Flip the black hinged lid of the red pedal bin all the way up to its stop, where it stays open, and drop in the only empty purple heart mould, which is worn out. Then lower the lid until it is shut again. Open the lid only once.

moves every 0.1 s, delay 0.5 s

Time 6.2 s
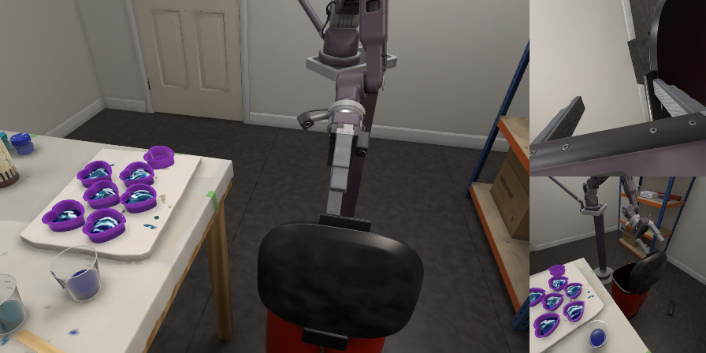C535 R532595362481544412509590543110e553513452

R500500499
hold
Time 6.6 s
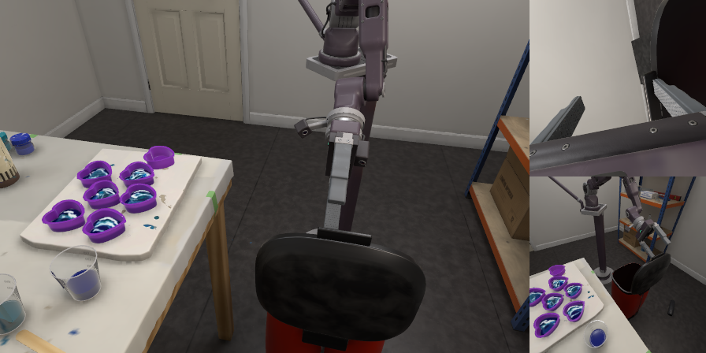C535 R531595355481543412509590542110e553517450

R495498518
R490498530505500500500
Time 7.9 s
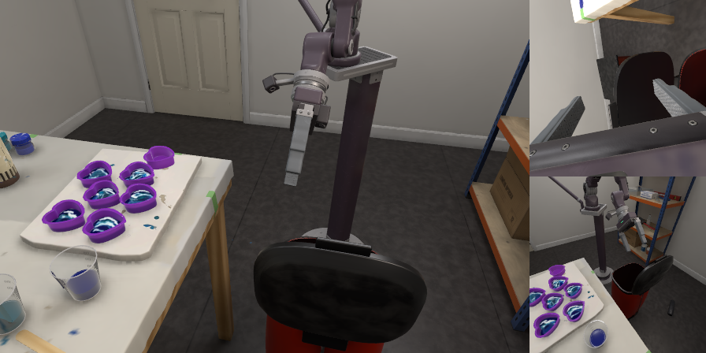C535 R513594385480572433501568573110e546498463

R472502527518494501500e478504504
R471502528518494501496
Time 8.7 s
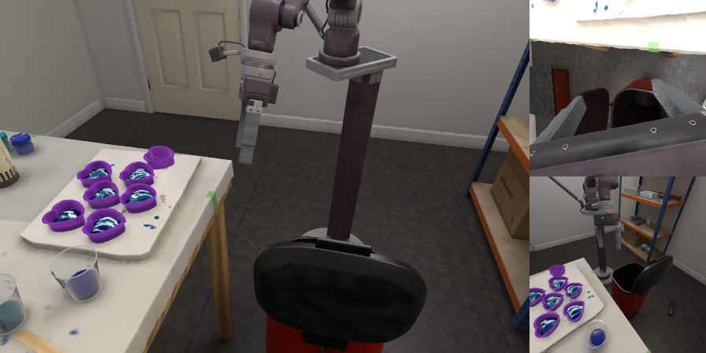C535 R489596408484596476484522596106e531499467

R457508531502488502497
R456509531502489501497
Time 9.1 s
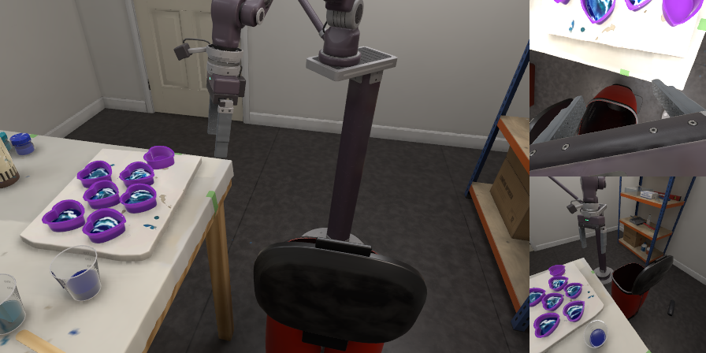C535 R470598423486599490467504594106e519504470

R464514528501492501500
R470513524501495501500
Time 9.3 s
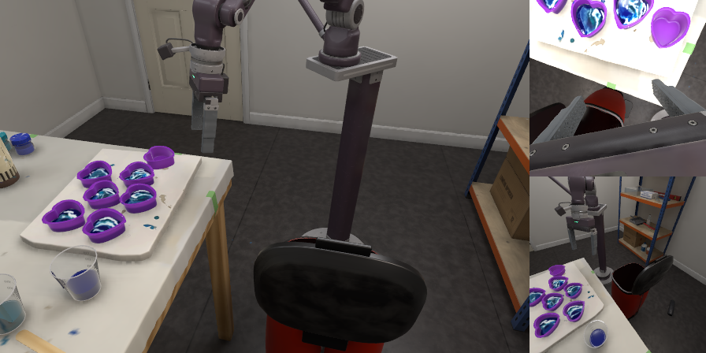C535 R463599427486598490461504592106e513506473

R477512518
R482511514
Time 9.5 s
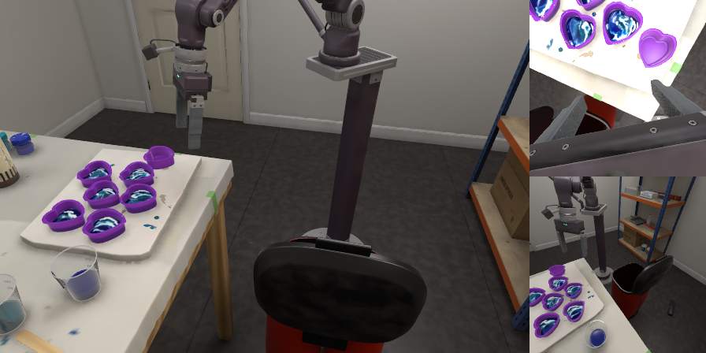C535 R454601434486599490454502589103e506509477

R488508510500500501500
hold
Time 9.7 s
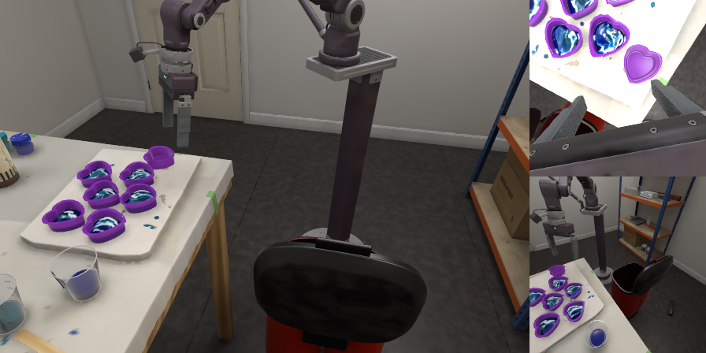C535 R444605441487599490447501585103e500512481

hold
hold
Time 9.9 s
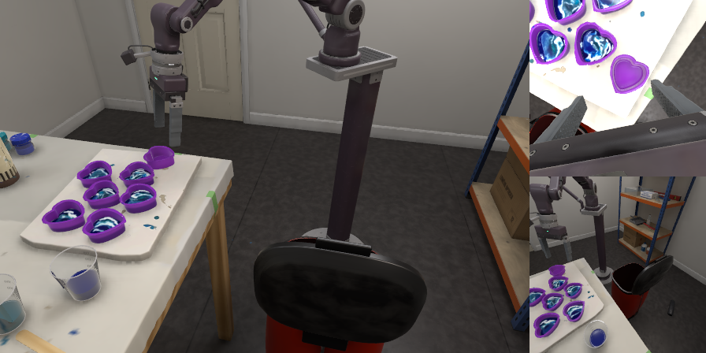C535 R439608445486599490446501584103e497515483

hold
R500502500
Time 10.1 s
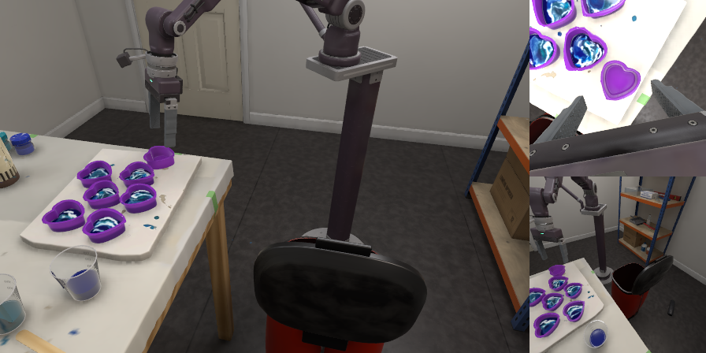C535 R437609447486599490446501584103e495517484

R497512498
R495523497501500500500
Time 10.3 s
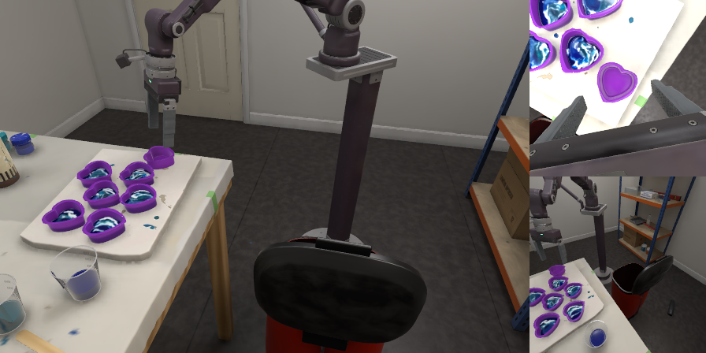C535 R437609447486598490446501584103e495517484

R494529496
R495529497500500501483
R496524497
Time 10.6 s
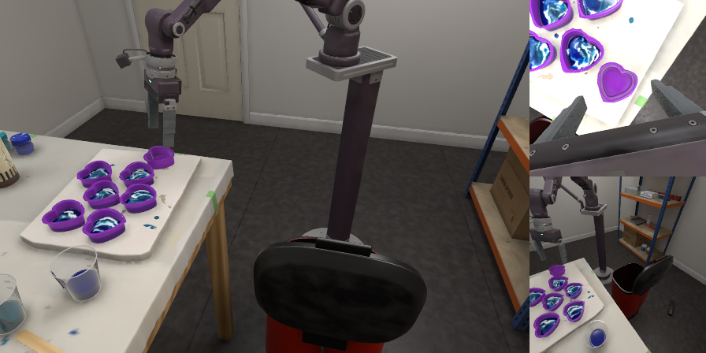C535 R437609447486598490446501584103e495517484

R497517498
R498509499500500500500
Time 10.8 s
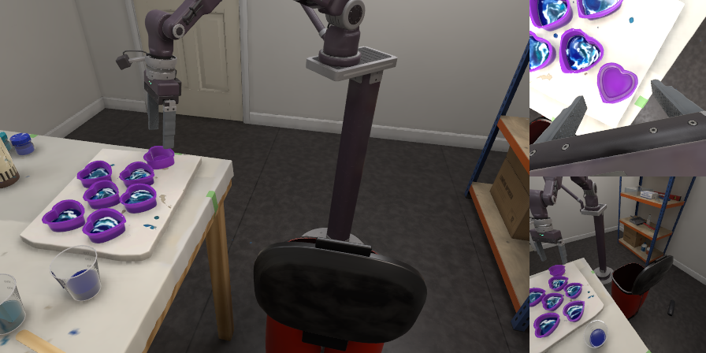C535 R437612446486599490446500584103e494522483

R499503500
hold
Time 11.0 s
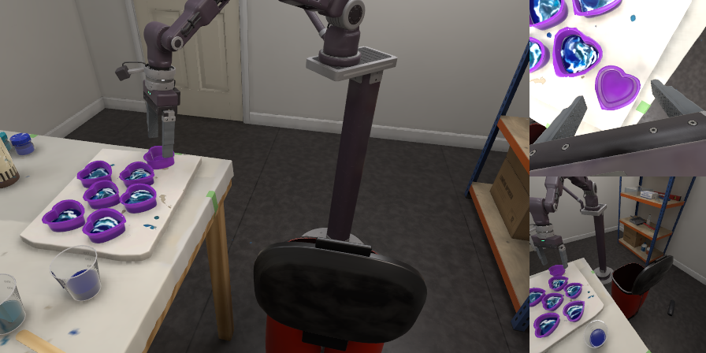C535 R435620445486599491446500584103e493527481

R500500500500500500464
hold
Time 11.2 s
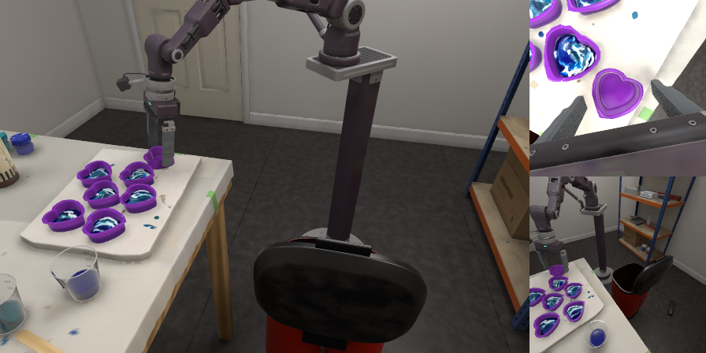C535 R435623445485598491446500584103e492530481

hold
hold
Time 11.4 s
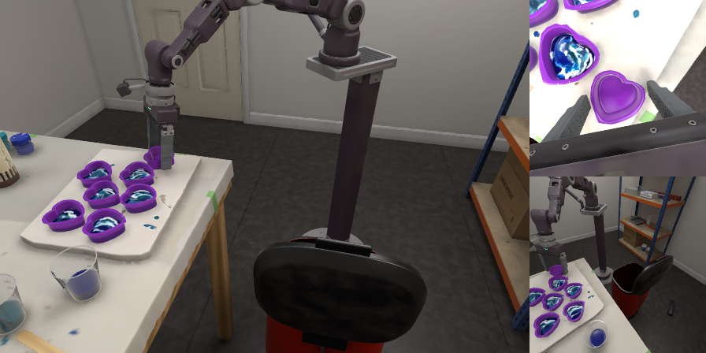C535 R434625445485599491446500584086e492531480

hold
hold
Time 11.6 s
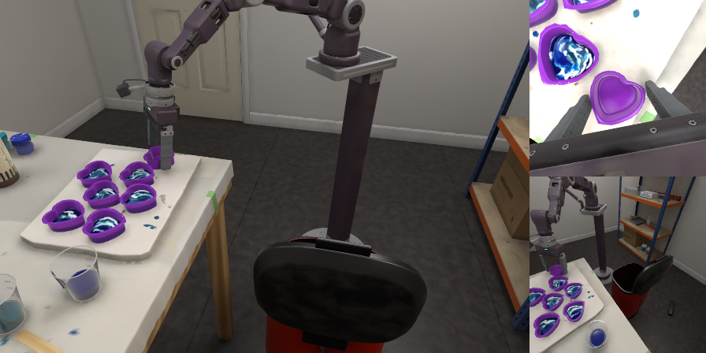C535 R434625445485599491446500584077e492531481

R500492500
R501482500
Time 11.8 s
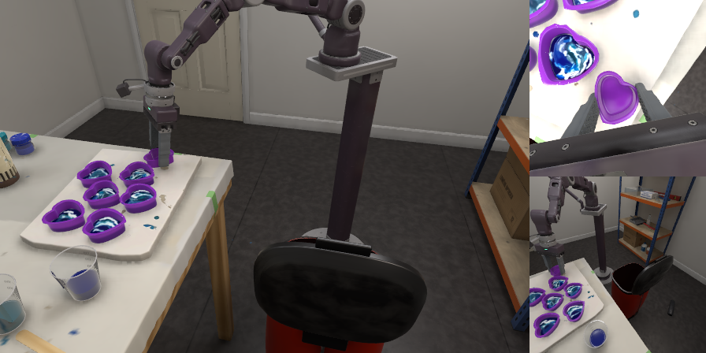C535 R434625445485599491446500584051e492531480

R503473499
R505469497
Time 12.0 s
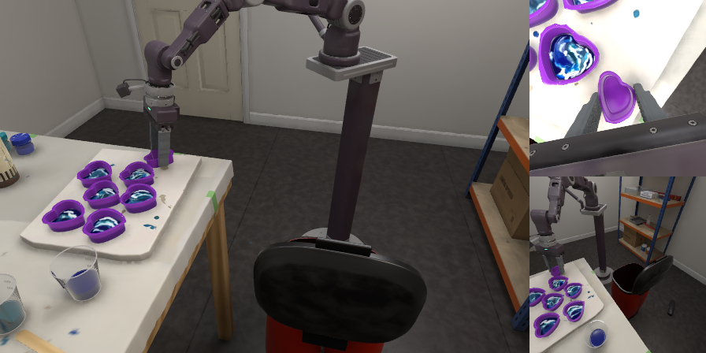C535 R434625445485599491446500584051e492531480

R507471496
R508478496
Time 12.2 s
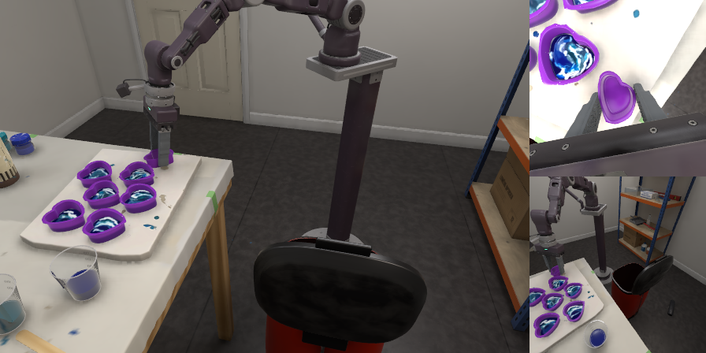C535 R434625445485599491446500584051e492530481

R506488498
hold
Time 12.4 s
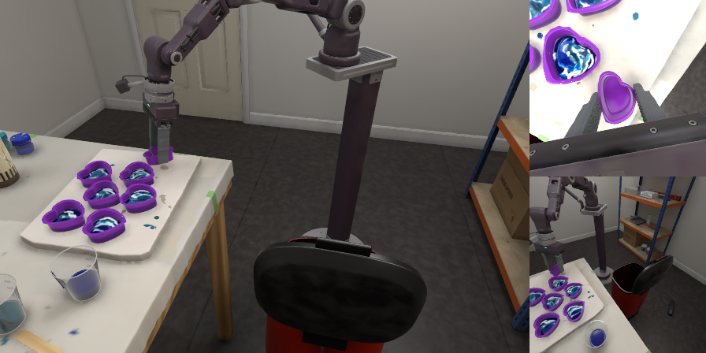C535 R435618445485598491446500584051e493526481

hold
R500500500
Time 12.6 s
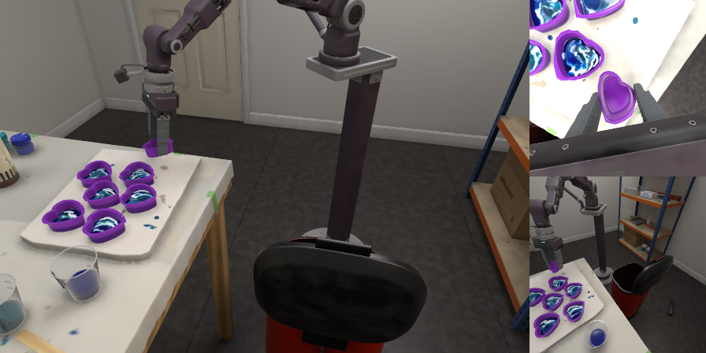C535 R436612444485598491446500584051e495522481

R502499499
R511498495
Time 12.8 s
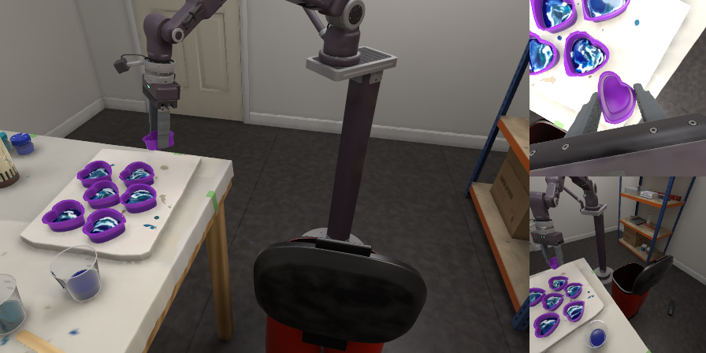C535 R438609443485598491446500584051e496519481

R522498490
R536498485499500499500
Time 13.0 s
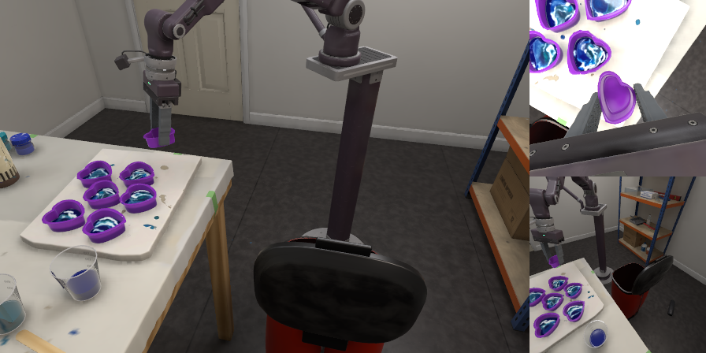C535 R438609443485599491446500584051e496519481

R545497481497501498500
R551497478495502498500
R553499478495503497500
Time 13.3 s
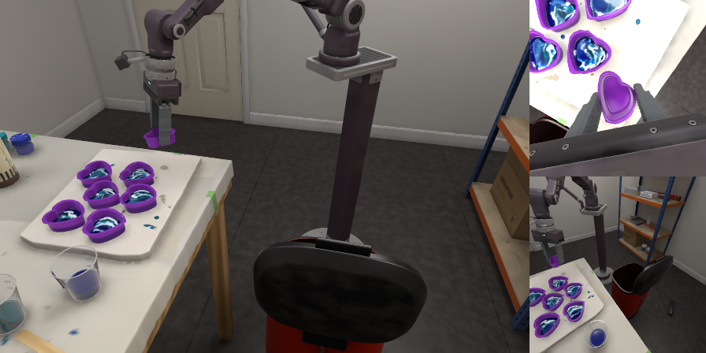C535 R439608443485599491446500584051e497518481

R553501478495503496500
R553503478495503495500
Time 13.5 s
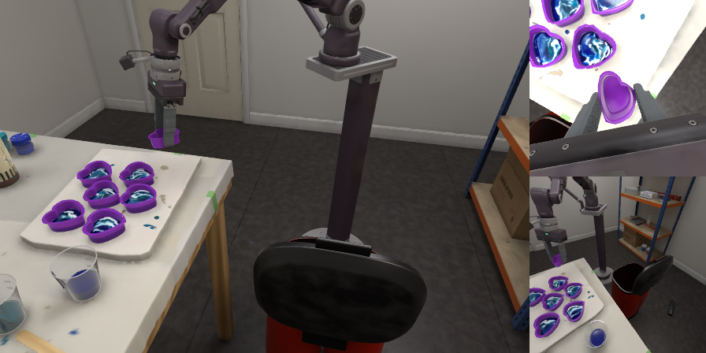C535 R447608439486598490446500584051e501513479

R553505478495502494500
R553508478495502494500
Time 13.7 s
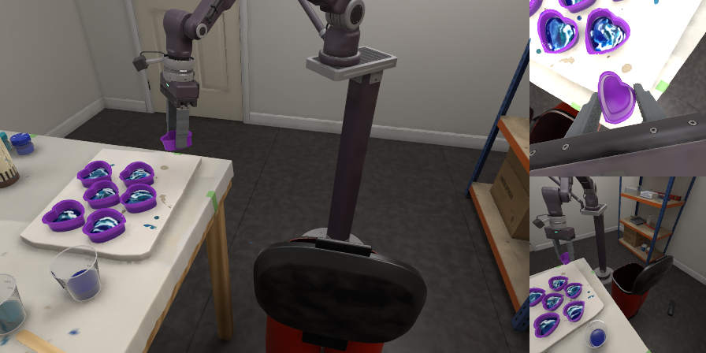C535 R457607435487598487447504585051e507508477

R552511479495503494500
R552514479495503494500
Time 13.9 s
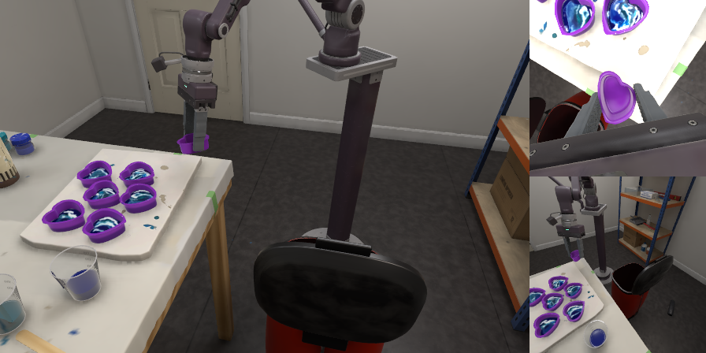C535 R469607430488598484450508586051e513504475

R550518480496503494500
R549522480496503494500
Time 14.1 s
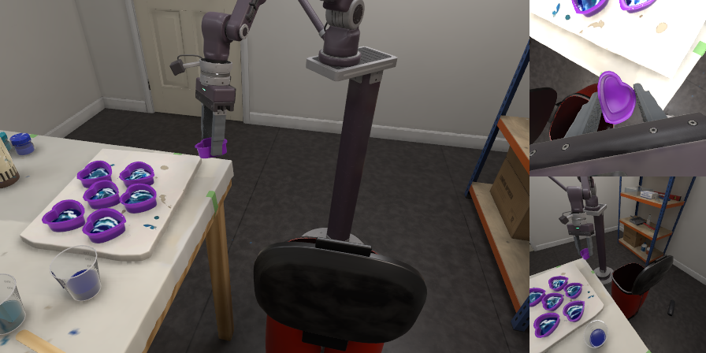C535 R480608426492598481452513587051e518501473

R546526481496504496500
R544530481496504497500
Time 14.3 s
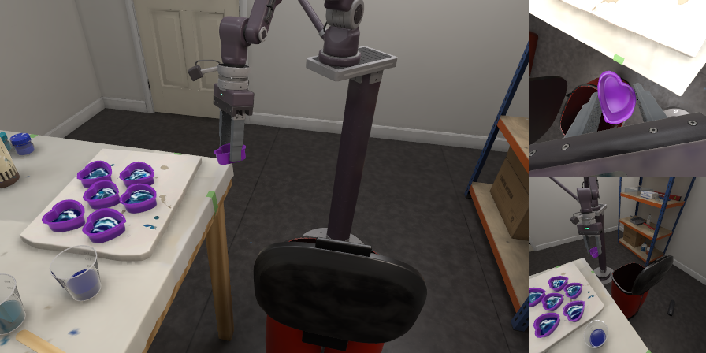C535 R491611422495597477454518587051e522501471

R540534482496504498500
R536538484496504499500
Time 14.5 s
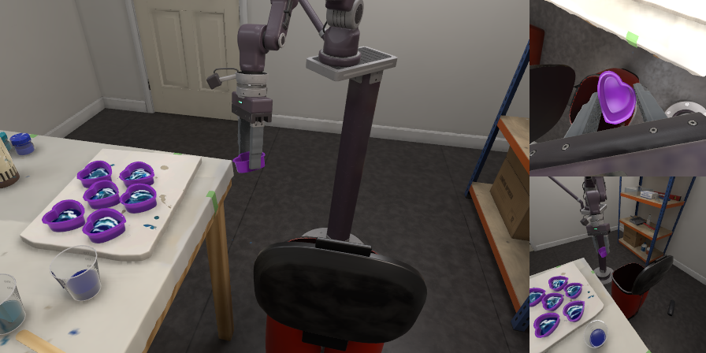C535 R502614417498597474457522587051e526502467

R532542485496504500500
R528544485496505501500
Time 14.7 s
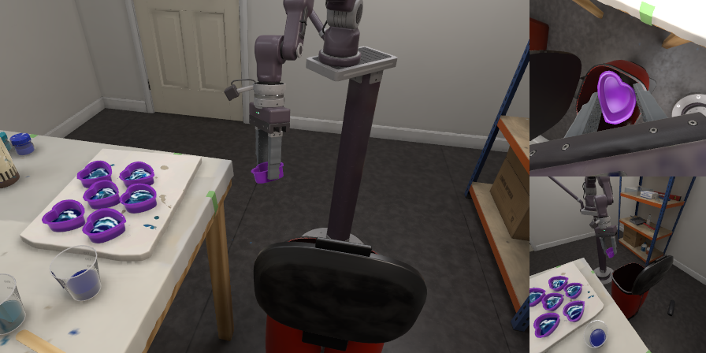C535 R510618414501596472460525588051e530505463

R523547486496505501500
R520549488496504502500
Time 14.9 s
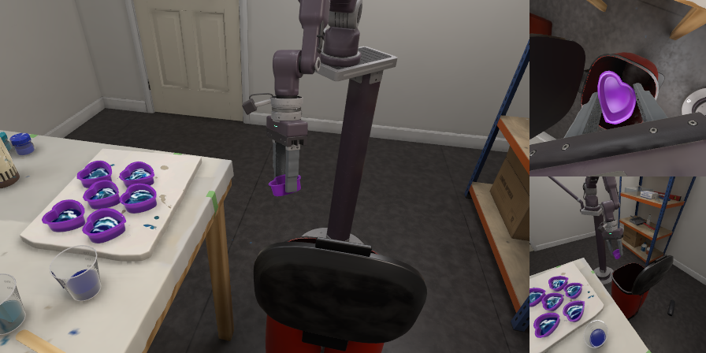C535 R519625411501595470463528588051e535510458

R516550490497504502500
R513549491497504502500
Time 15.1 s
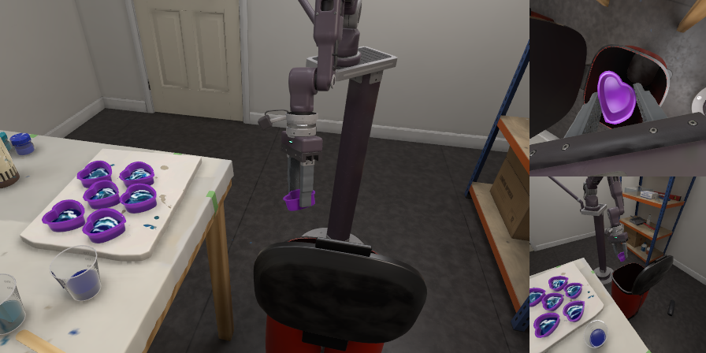C535 R528636407500594467466531589051e541517452

R509544492
R506537494498501501500
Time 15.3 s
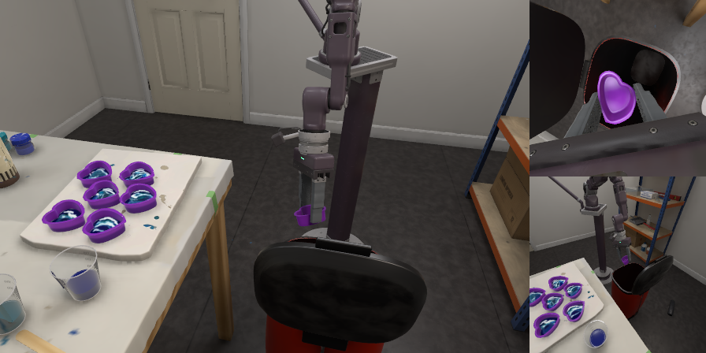C535 R532643404498594465469533589051e546526448

R504528496
R502522497499501500540
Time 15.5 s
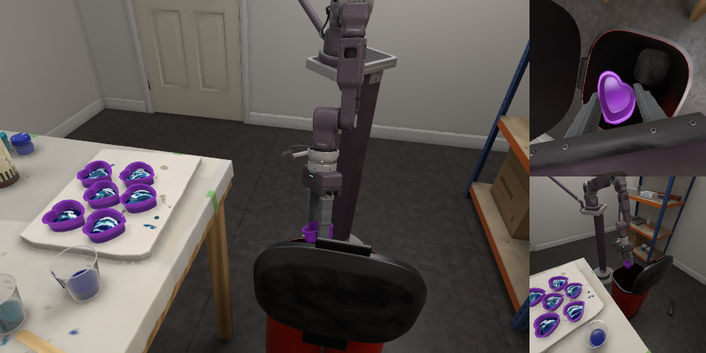C535 R537657401496593462472535589051e551536445

R501512498499500500540
R500504499500500500540
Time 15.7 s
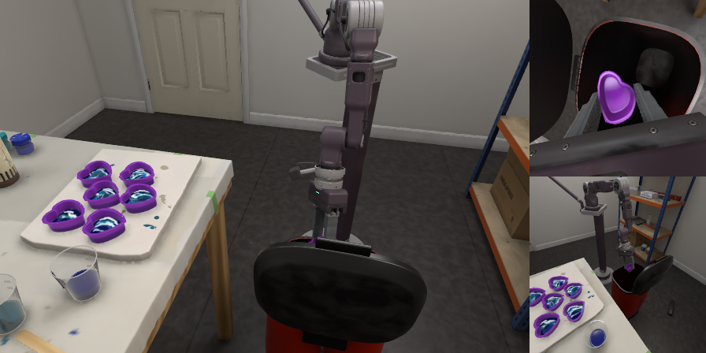C535 R539666400494592461473536589051e555547443

R499500500500500500540
R500500500500500500540
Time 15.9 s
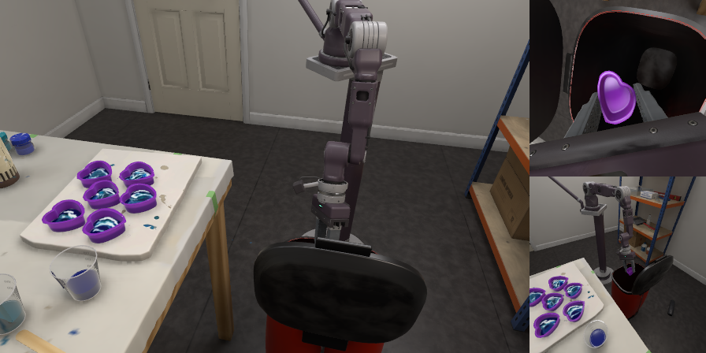C535 R540672399493592460473537589051e557553443

R500500500500500500536
hold
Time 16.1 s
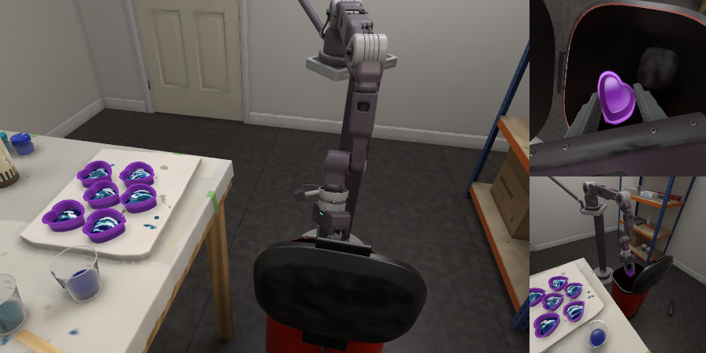C535 R541676399493591460474537589051e557557443

hold
hold
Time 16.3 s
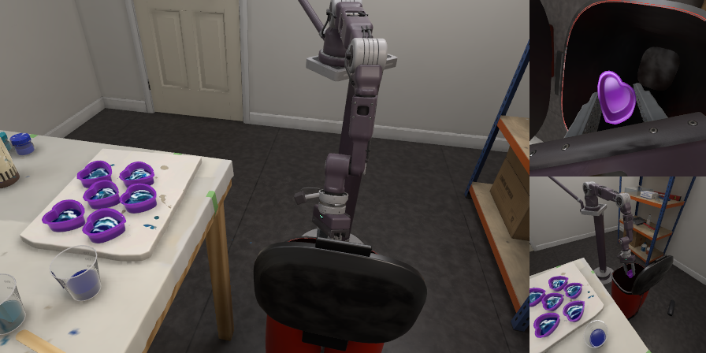C535 R541676398493591460474537589054e557557443

hold
hold
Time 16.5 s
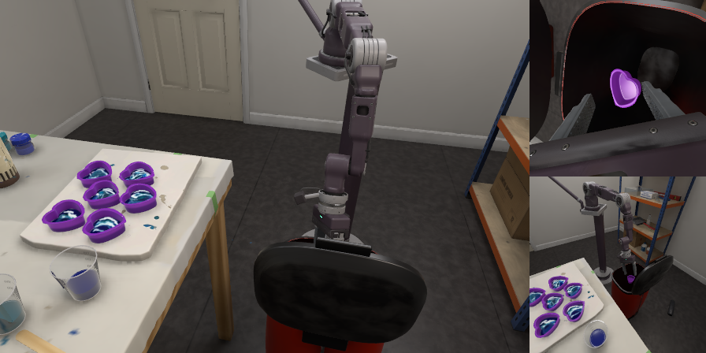C535 R541676398493591460474537589091e557557443

hold
hold
